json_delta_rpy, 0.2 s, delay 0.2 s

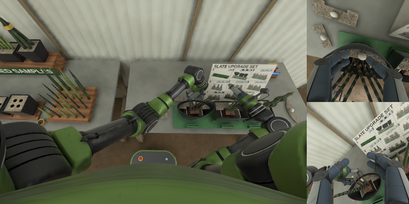R 448 -404 366, 87 2 -50, -28 -81 -52, 42, tips 0 -30 146, 12 29 147, -12 29 147. L 496 -256 175, -12 5 -99, 13 -99 -6, 38, tips 0 28 146, 12 -27 147, -12 -27 146. Base. Camera 94 -3 942, 43 1 -90, 2 -100 0

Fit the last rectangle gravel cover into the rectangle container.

{"right": {"position": {"x": 23.8, "y": 26.6, "z": -12.9}, "rotation": {"roll": -11.4, "pitch": 0.6, "yaw": 8.3}}, "left": {"position": {"x": -4.3, "y": 50.9, "z": -10.7}, "rotation": {"roll": 1.0, "pitch": 1.0, "yaw": 0.0}, "grip": 0.32}}
